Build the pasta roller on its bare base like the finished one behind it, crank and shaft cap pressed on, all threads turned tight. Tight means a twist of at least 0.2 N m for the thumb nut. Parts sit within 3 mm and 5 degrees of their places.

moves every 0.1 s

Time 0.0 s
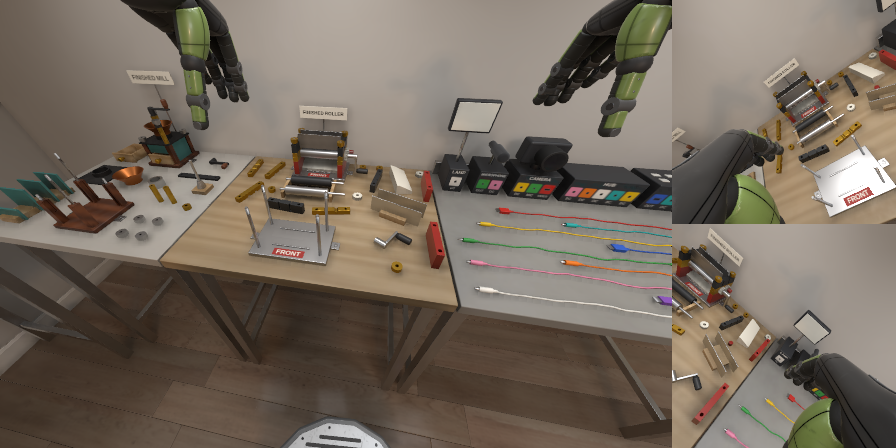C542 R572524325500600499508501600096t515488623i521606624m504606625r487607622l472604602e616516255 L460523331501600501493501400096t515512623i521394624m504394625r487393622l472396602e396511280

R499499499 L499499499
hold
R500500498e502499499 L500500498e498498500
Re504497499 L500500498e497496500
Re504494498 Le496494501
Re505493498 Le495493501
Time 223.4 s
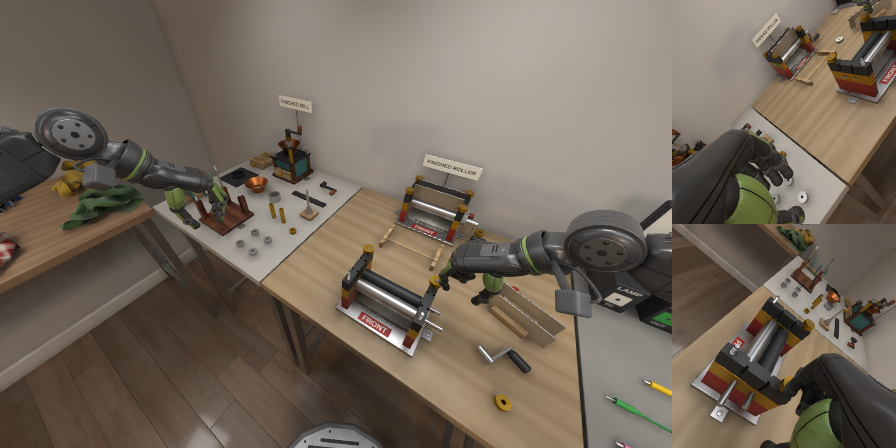C542 R559604310500600500418500557027t515514625i516569625m507544574r490540566l479539560e631555243 L430580340500600500419500442030t515476625i521431626m504431626r487431622l473429609e370549266

R492500496i500513501
R491500498i500515501
R490500499i499517501
R491500501i499519501
R492500504i499521500
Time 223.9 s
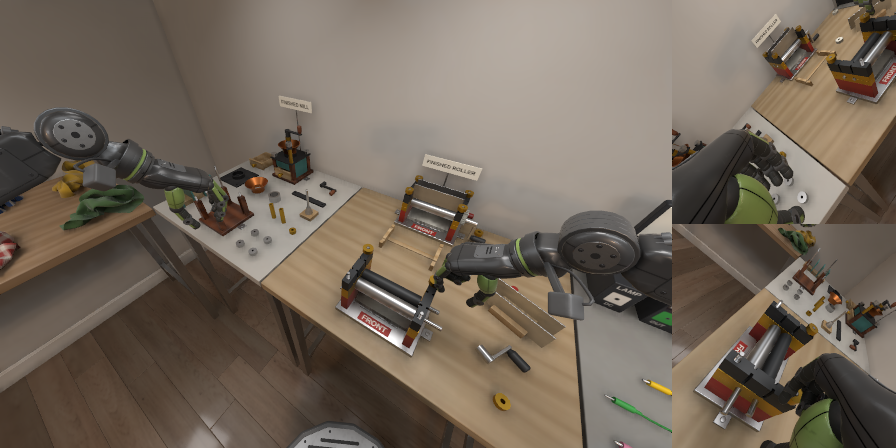C542 R556604310500600499417500556027t515514625i517570625m507544574r490540566l479539560e630555245 L430580340500600500419500442030t515476625i521431626m504431626r487431622l473429609e370549266

R493500507i498522500
R499499500i498525500
Ri497528500
Ri497526499
Ri497524498
Ri497525498
Ri496525497
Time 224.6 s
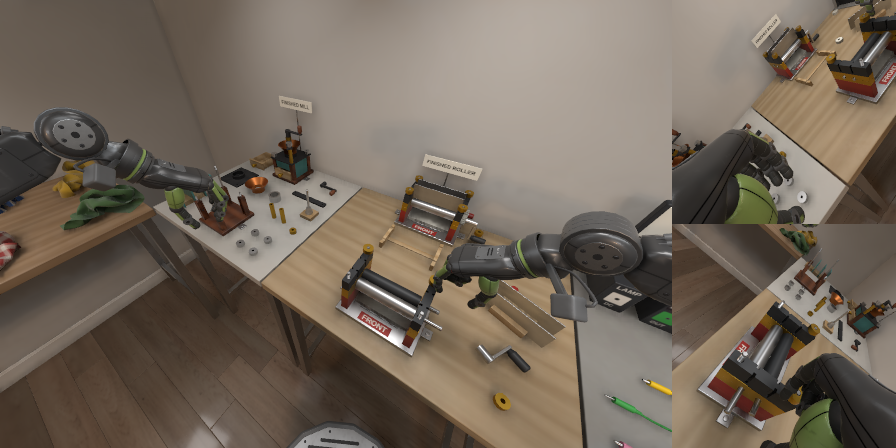C542 R556604309500600499417501556030t515514625i516576626m507544574r490540566l479539560e630555245 L430580340500600500419500442030t515476625i521431626m504431626r487431622l473429609e370549266

R499499504t500503500i498507500
R503499500t500508499i499496499m500500499r500500499l500501499
R503499499t500512499i500489499m500500497r500500497l501500497
R493499502t501511498i501487498l501500497
R484499506t500497500i500503500m500500502r500500501l500500501
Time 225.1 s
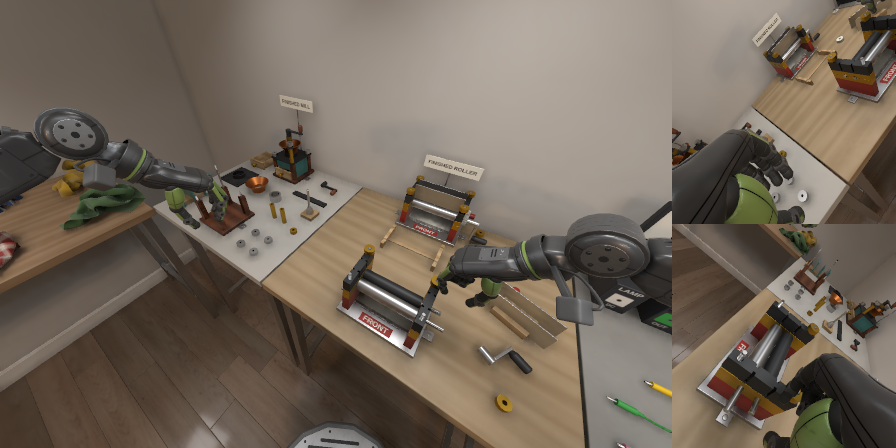C542 R557604308500600499417501556016t515525624i516568624m507544571r491540564l479539557e631555244 L430580340500600500419500442030t515476625i521431626m504431626r487431622l473429609e371549266

R484499512i499508501m500500502l500500502
R489498517m500500502
R496498521i498510502m500500501l500500501
R501500520i499505500
R502500511i500501500
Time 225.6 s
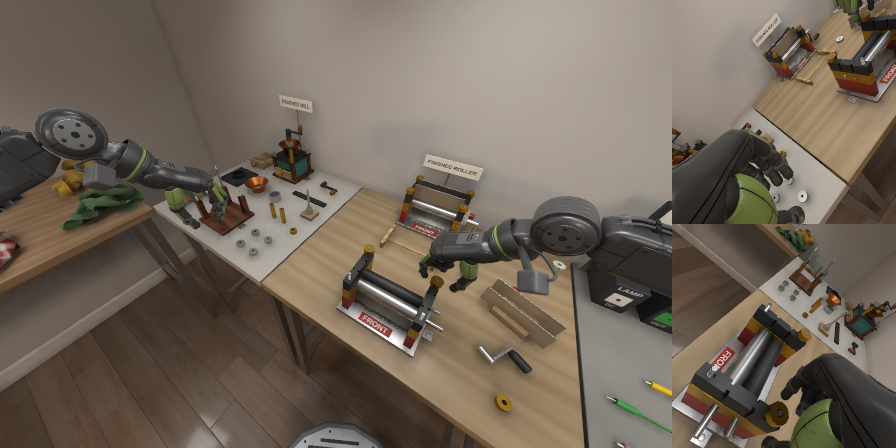C542 R552604318501600499417501556027t515518624i515577626m507543574r491540566l479539559e628555255 L430580340500600500419500442030t515476625i521431626m504431626r487431622l473429609e371549265

Ri500499499
Ri500498500
hold
hold
R498500497
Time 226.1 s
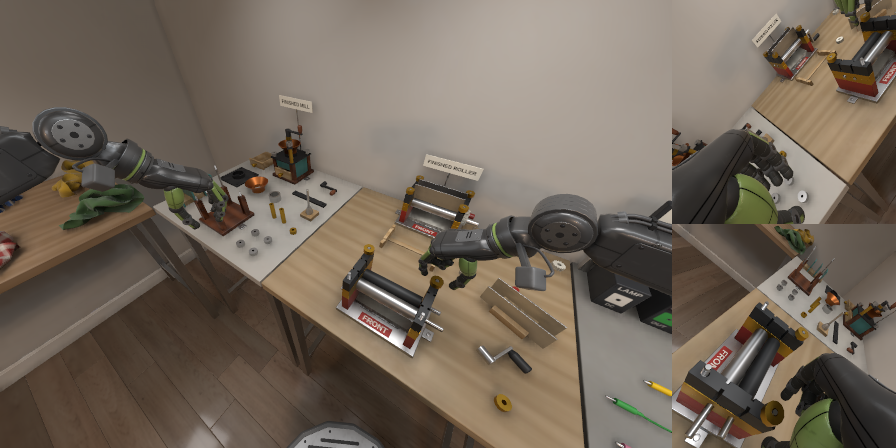C542 R552604318500600500417501556027t515518624i515576625m507543574r491540566l479539560e628555255 L430580340500600500419500442030t515476625i521431626m504431626r487431622l473429609e371549265

R497501495
R498500495
R499499497
hold
hold
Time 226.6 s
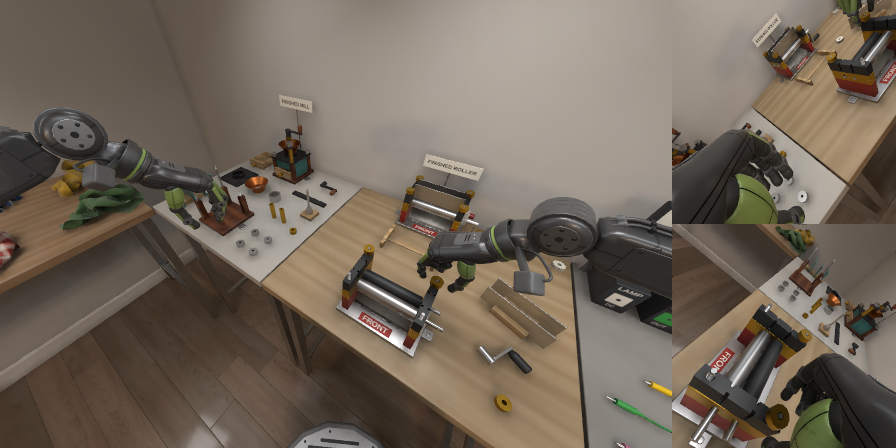C542 R551604317500600499417501556027t515518624i515576625m507543574r491540566l479539560e628555255 L430580340500600500419500442030t515476625i521431626m504431626r487431622l473429609e371549265

R501499499500500501500t500504500i500495500
hold
Rt500504500i500495500
Rt500503500i500494500
Rt500503500
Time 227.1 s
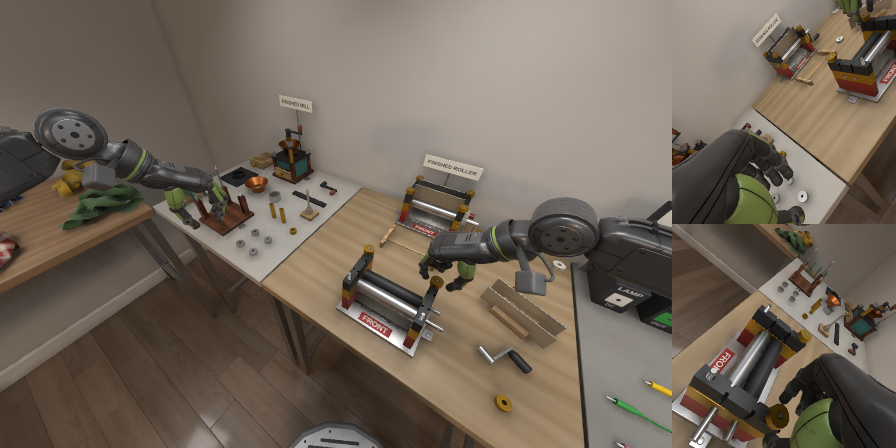C542 R551604317500600499417500556020t515522624i515570626m507543574r491540566l479539560e628555254 L430580340500600500419500442030t515476625i521431626m504431626r487431622l473429609e371549265

Rt500503500i500494500
Rt499503500i500494500
Rt500503500i501494500
Rt500504500i500499499
R500500499500501500500t500501500i501495499
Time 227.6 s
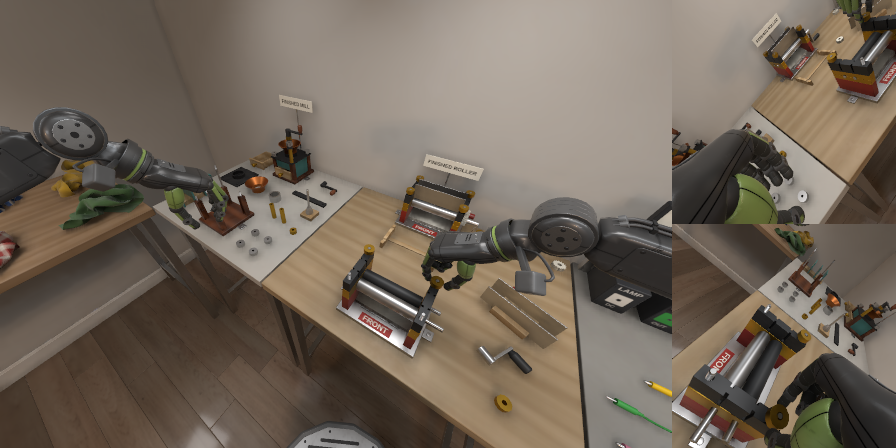C542 R551604317500600499417500556012t515526624i515564626m507543574r491540566l479539560e628555254 L430580340500600500419500442030t515476625i521431626m504431626r487431622l473429609e371549265

R501500498500507500500t501507498i502489496m500500498r500500498l500500499
R501499498500513500500t501515496i503480494m500500497r500500497l501500497
R501499498500516500500t502521493i504476490m500500497
R501499498500516500500i504476491m500500497r500500497l501501497
R501499498500516500500i504476491m500500497r500500497l501500497e500497500
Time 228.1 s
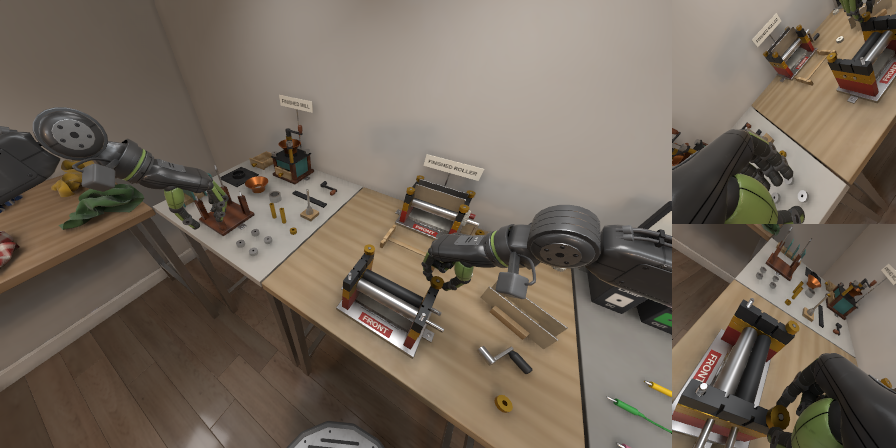C542 R551604317500600499432500573009t513529623i517562625m507544571r491540563l479539557e628555253 L430580340500600500419500442030t515476625i521431626m504431626r487431622l473429609e371549265

R501498498500516500500t505520494m500500497
R500499498500516500500m500500497r499500497l500500498
R500499498500516500500t507519494i500476490m500500497r499500497l500500498
R501499498500510500500t509520493m500500497
Rm500500497r500501498l500501498
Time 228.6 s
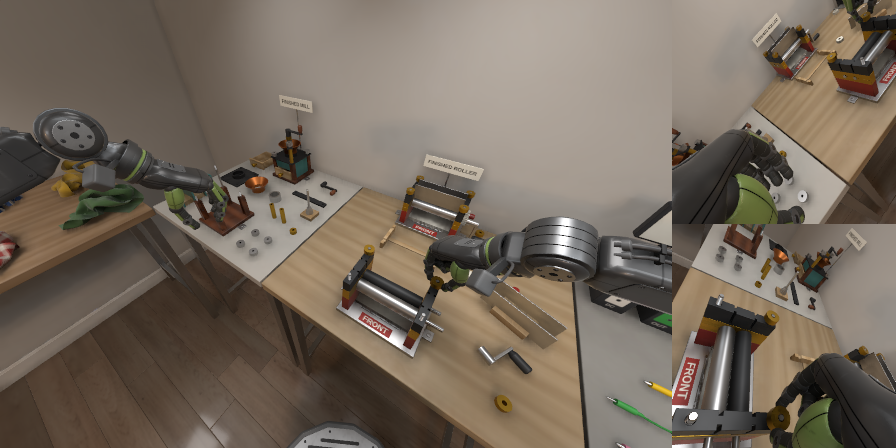C542 R551605317499600500453500588009t511529623i516561625m507544566r490540559l479539553e628554254 L430580340500600500419500442030t515476625i521431626m504431626r487431622l473429609e371549265

hold
Rt511521493i504478491m500501498
R502499498500502500500m500501498r500501499l500501499
R501499498500508500500
R500499497500513500500i500476490r500501499l500501499
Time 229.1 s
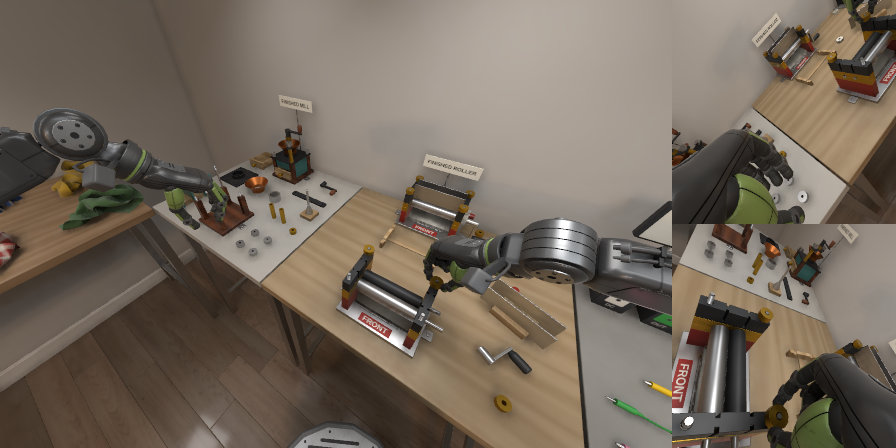C542 R551605317499600500460500592009t513529623i521561626m507545563r490541557l478541551e627554255 L430580340500600500419500442030t515476625i521431626m504431626r487431622l473429609e371549265

R499499497500515500500
R498499497499516500500t510520493i497476489r499502499
R498499497499516500500t511521493i495475488e495496513
R497499497500515500500
R498499497500510500500t514521493i496476489
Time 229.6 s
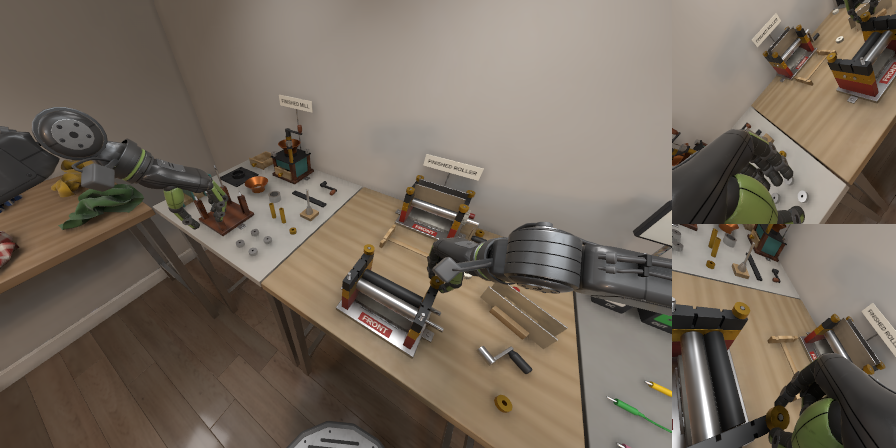C542 R551604317499600500487500599009t511528623i517561625m507545563r490543556l478542551e626553260 L430580339500600500419500442030t515476625i521431626m504431626r487431622l473429609e371549265

Rt515522493i501478491
hold
hold
R501499497499507499500
R502499498499513499500
